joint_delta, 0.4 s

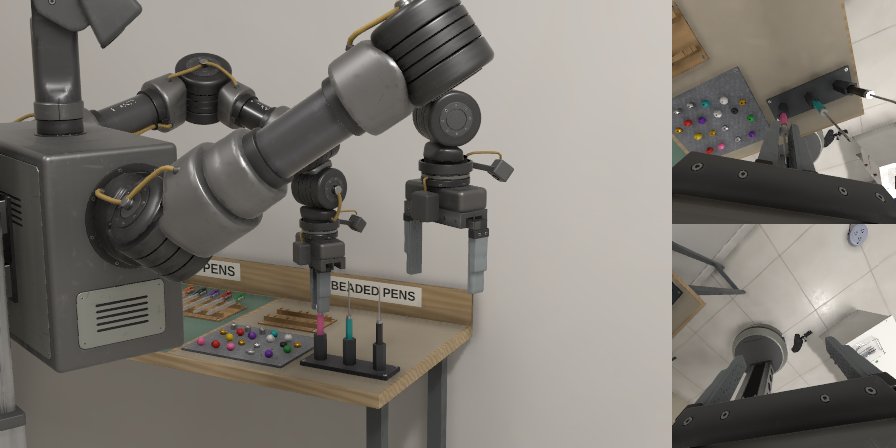R joints 143 46 -128 122 -75 31 158, 428 -347 278, 0 0 -100, 0 -100 0, 110. L joints 108 10 -118 92 -64 17 -19, 542 101 110, 0 0 -100, -19 -98 0, 14. Torso joints 669. Camera -478 -1349 640, 58 79 -21, 81 -59 -1

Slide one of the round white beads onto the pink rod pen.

L502500501501499502500507
